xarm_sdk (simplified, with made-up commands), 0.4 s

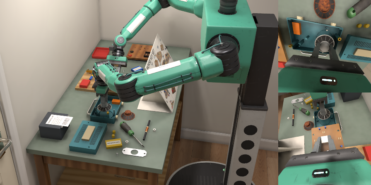R 597 -162 131, 7 70 -71, 99 -11 0, 23. L 622 12 84, 0 0 -100, 12 99 0, 31. Base. Camera 278 1639 1245, 8 -83 -55, -99 -10 0
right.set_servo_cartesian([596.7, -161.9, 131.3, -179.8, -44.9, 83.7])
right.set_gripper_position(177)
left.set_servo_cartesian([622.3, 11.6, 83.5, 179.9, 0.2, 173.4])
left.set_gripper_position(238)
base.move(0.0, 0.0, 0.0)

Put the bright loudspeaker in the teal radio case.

right.set_servo_cartesian([596.8, -162.1, 131.4, -179.8, -44.8, 83.7])
right.set_gripper_position(0)
left.set_servo_cartesian([621.2, 12.1, 55.7, 179.9, 0.1, 173.8])
left.set_gripper_position(165)
